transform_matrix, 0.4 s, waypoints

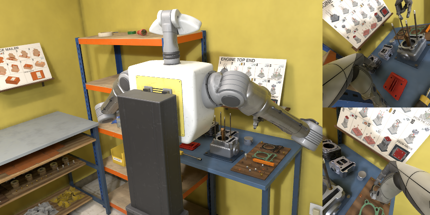R 619 -107 174, -3 17 -99, 99 11 -1, 10, tips 15 32 134, 16 69 135, 7 47 80, -10 44 72. L 505 296 181, 0 0 -100, -91 41 0, 104, tips 9 10 133, 25 -112 135, 6 -113 135, -11 -113 131. Base. Camera -872 -707 817, 73 61 -31, 62 -78 -8
right matrix: -0.107 0.994 -0.028 0.619 0.980 0.110 0.167 -0.107 0.169 -0.010 -0.986 0.174; gripper: 0.010; thumb: 0.015 0.032 0.134; index: 0.016 0.069 0.135; middle: 0.007 0.047 0.080; ring: -0.010 0.044 0.072
left matrix: -0.407 -0.913 -0.004 0.505 -0.913 0.407 -0.002 0.296 0.003 0.003 -1.000 0.181; gripper: 0.104; thumb: 0.009 0.010 0.133; index: 0.025 -0.112 0.135; middle: 0.006 -0.113 0.135; ring: -0.011 -0.113 0.131
base: 0.000 0.000 0.000

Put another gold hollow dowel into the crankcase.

right matrix: -0.005 1.000 -0.002 0.664 0.997 0.005 0.079 -0.217 0.079 -0.002 -0.997 0.086; thumb: 0.016 0.032 0.134
left matrix: -0.407 -0.913 -0.005 0.505 -0.913 0.407 -0.001 0.296 0.003 0.004 -1.000 0.181
